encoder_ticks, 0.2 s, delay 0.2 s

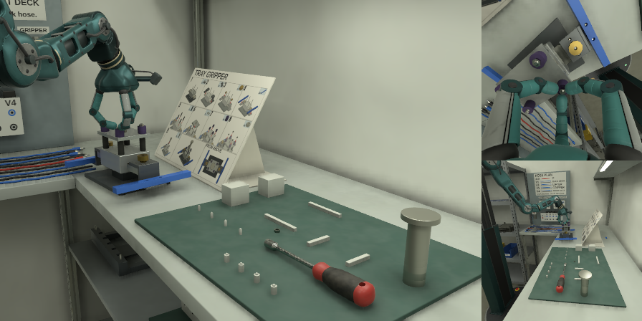R joints -42 25 84 -7 -70 -169, 464 328 145, 0 0 -100, -86 -52 0, 13, tips 0 -15 137, 13 8 137, -13 7 136. Torso joints 844. Base. Camera 112 -756 361, 52 81 -26, 84 -54 0
1571,2333,3003,1964,1256,125,13,0,-15,137,13,8,137,-13,7,136,844,0,0,2048

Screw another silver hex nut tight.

1571,2332,3004,1963,1255,126,2,0,-8,137,9,5,137,-7,4,136,844,0,0,2048
